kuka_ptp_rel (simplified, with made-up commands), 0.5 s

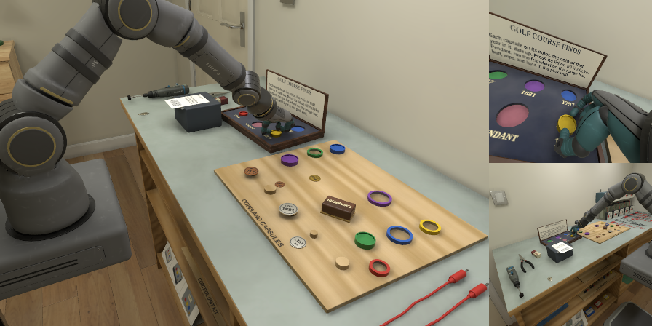R joints -11 41 0 92 45 5 -11, 622 149 24, 9 41 -91, 97 -22 0, 16, tips 14 19 91, 14 58 92, 5 38 54. Torso joints 529. Base. Camera 145 -636 456, 38 78 -50, 90 -44 0

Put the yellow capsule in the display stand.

PTP_REL {A1 0.23, A2 0.08, A3 0.21, A4 -0.03, A5 -0.03, A6 -0.07, A7 -0.12}
GRIP(19.7)
SET_thumb({thumb_x -0.1, thumb_y -6.5, thumb_z 1.5})
SET_index({index_x -0.4, index_y 7.9, index_z 1.7})
SET_middle({middle_x 0.0, middle_y -0.5, middle_z 2.4})
